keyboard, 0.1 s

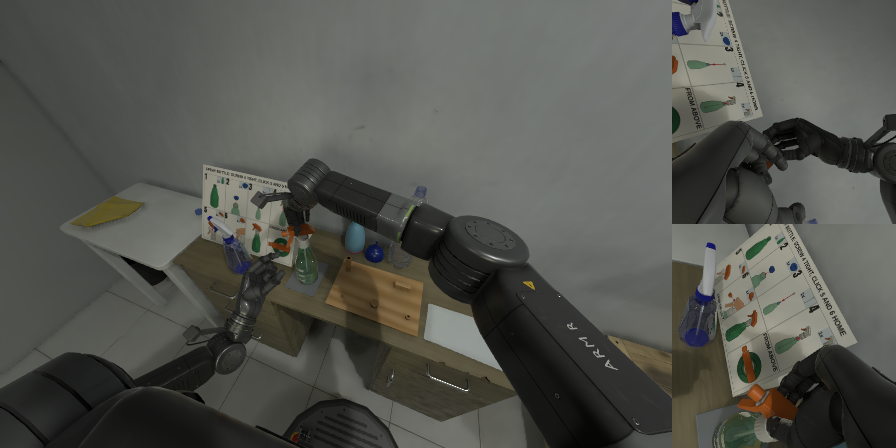R -115 445 447, -3 100 -8, -45 6 89, 17, tips 15 31 124, 19 64 125, 4 62 125, -13 59 121, -28 60 109. L -141 443 321, 80 -51 31, 38 5 -92, 23, tips 15 -20 124, 15 -74 125, 6 -44 74, -10 -40 66, -21 -39 60. Base. Head 17 43. Camera 689, 0 69 72, 100 0 0

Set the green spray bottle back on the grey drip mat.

R> f1 x15 L> w1 x1
